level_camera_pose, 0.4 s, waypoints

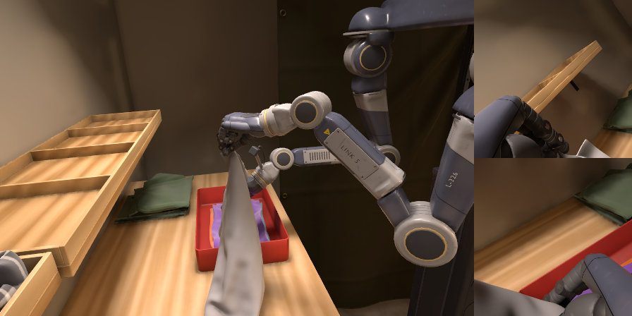R -57 456 733, -35 60 -72, -81 19 55, 0, tips 15 41 124, 24 47 125, 6 48 126, -10 42 56, -22 41 51. L -38 232 677, -48 84 27, 73 55 -41, 0, tips 14 -44 124, 25 -51 126, 6 -45 123, -11 -43 56, -22 -42 51. Base. Camera 596, -2 35 94, 100 6 0
R486614433465560428419519555000t500500500i500500500m500500500r500500500l500500500 L491558419452584527573555459000t500500500i500500500m500500500r500500500l500500500 B500500500

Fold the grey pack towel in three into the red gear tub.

R486613434466561429418518555000t507543473i492479489m497478485r500501500 L491558418t507459474i491523488m498516489
